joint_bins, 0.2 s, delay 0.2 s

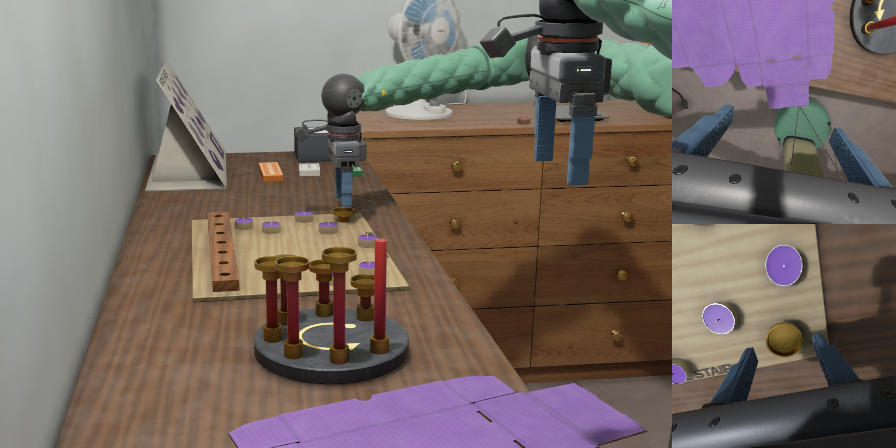R joints 91 79 -96 105 -91 84 -158, 680 -577 62, 0 0 -100, 7 -100 0, 64. L joints 109 67 -82 132 113 -103 68, 517 291 325, 0 0 -100, 0 -100 0, 110. Torso joints 575. Base. Camera 843 1270 548, -8 -96 -28, -100 8 0

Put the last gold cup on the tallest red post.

125 127 127 127 126 125 128 147 128 128 128 128 128 128 128 255 128 128 128 128
